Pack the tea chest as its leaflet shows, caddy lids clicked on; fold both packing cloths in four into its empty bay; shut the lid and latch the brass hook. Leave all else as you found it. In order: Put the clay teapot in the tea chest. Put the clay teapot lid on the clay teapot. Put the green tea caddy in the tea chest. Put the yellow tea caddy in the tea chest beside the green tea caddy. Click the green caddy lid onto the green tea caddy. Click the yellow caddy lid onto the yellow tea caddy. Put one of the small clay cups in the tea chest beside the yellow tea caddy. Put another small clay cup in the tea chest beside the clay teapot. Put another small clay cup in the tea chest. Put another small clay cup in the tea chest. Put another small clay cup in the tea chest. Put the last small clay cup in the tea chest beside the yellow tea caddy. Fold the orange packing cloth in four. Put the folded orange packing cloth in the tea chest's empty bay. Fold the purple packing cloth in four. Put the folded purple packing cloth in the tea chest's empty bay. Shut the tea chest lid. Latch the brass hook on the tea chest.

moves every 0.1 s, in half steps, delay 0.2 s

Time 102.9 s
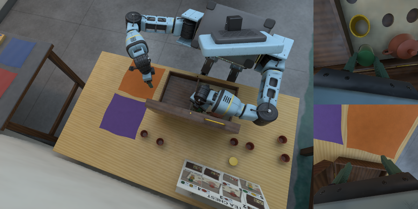C568 R461778396509600501491499600087e440731471 L533794351500600500575500433047e604744323

hold
L500502500
L500506500
hold
L500504500
hold
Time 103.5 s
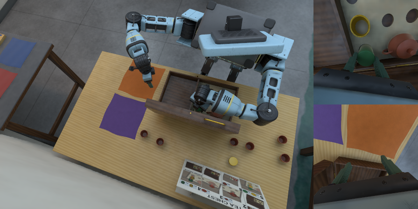C568 R461778396509600501491499600087e440731471 L533794351500600500575500433047e604744323

L500500500502500501512
hold
hold
hold
hold
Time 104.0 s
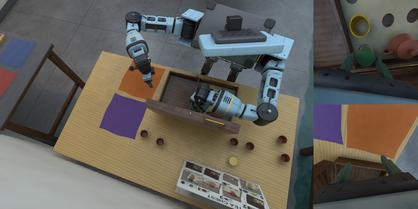C568 R461778396509600501491499600087e440731471 L533794351500600501575501433059e604744323

L500492500
L502482501
L502470501
L506460501
L514454498
L526456496
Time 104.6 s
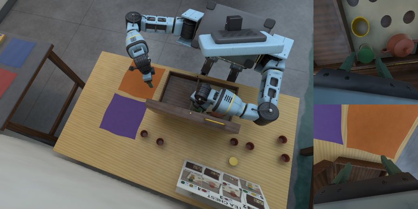C568 R461778396509600501491499600087e440731471 L533789351500600501575501433059e604742323

L546468495498500499500
L566478491498500499503e561482486
L580486488
L584490484500498500500
L583494477
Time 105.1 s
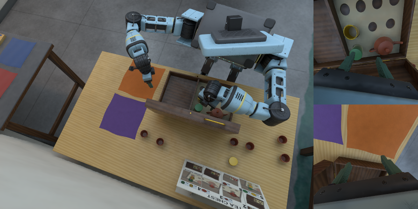C568 R461778396509600501491500600087e440731471 L545780349499600500575500433062e613737320

L581496471
L581500467501498498500
L580502464501496498503
L578504463
L578504463498498499500e593504518
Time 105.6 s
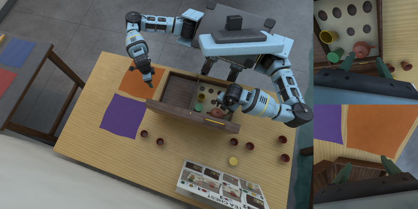C568 R461778397509600501491499600087e440731471 L568779342499600500576501435063e638738318

L578502463498496499500e586504524
L578502463e588506529
L579502461501496498500
L577502461501496498503
L575502462
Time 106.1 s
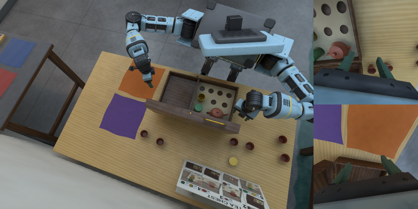C568 R461778396509600501491500600087e440731471 L590779332499600500578501437065e663740324

L570504457500498500500
L551504446500496500500
L529506436498496499500
L507508426499496497500
L494510418501496498500
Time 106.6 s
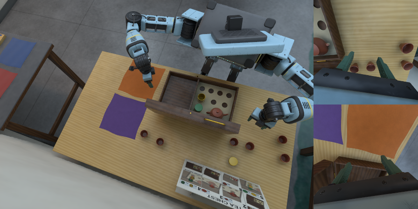C568 R461778397509600501491500600087e440731471 L607780319499600501580501439068e680743334

L486510415500496500500e470496480
L484512414499494502500
L484510416
L481512417498496499500
L471514425498496499500
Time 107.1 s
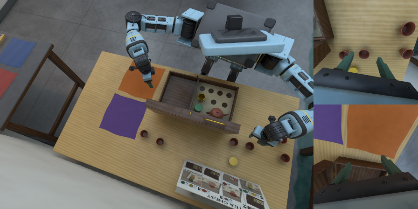C568 R461778397509600501491499600087e440730471 L605783296499600501582501443068e674743330

L457518436
L442520449500498500500
L428522460
L423524467e422502478
L425526472e428502485
